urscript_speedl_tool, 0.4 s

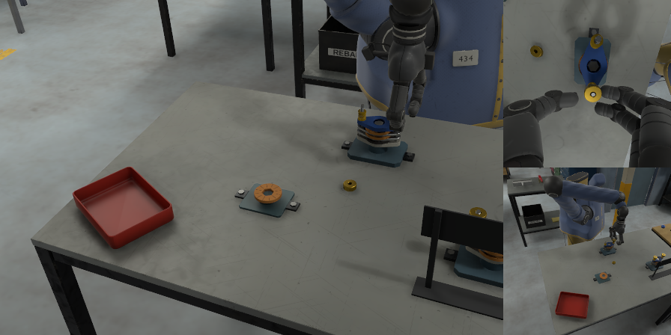R 252 673 1039, 0 100 0, 42 -1 91, 29, tips 0 -25 159, 15 29 162, -15 23 160. Base. Camera 773, -5 59 80, 100 8 0

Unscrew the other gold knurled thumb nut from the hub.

speedl(in_tool([0.017, 0.011, -0.003, 0.00, 0.00, 0.00]), a=5)
rq_move(213)
set_thumb([0.000, 0.000, 0.000])
set_index([0.000, 0.000, -0.001])
set_middle([0.000, 0.000, 0.000])
set_base([0.000, 0.000, 0.002])
